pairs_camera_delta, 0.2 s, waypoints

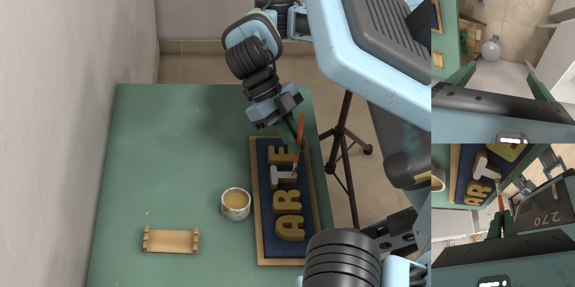R 169 4 1207, 51 84 18, 70 -52 49, 9. L 111 266 692, -2 68 73, 2 73 -68, 110. Base. Camera 1016, 2 -68 -73

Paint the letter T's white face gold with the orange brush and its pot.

R: position x=+0 y=+1 z=+0 rotation rx=+0.1 ry=+0.0 rz=+0.0 grip=-9 | L: position x=+0 y=+0 z=+0 | base forward=+0 left=+0 turn_left=+0.0
